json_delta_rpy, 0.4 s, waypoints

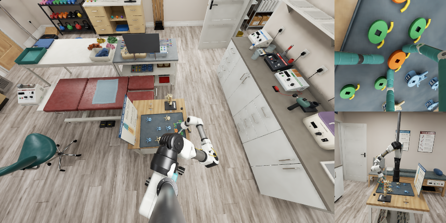R 29 -496 810, 34 16 -93, 84 39 38, 44, tips 0 -18 168, 29 17 200, -29 17 199. Base. Head -69 61. Camera -9 -70 2031, 17 -44 -88, -94 -35 0

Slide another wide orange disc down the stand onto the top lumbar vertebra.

{"arm": {"position": {"x": -0.5, "y": 0.4, "z": 0.2}, "grip": 0.16, "thumb": {"thumb_x": 0.0, "thumb_y": 0.0, "thumb_z": 0.1}, "index": {"index_x": -3.7, "index_y": -1.8, "index_z": 0.0}, "middle": {"middle_x": 5.6, "middle_y": -3.7, "middle_z": 0.0}}, "base": {"forward": 0.0, "left": -0.1, "turn_left": 0.0}}
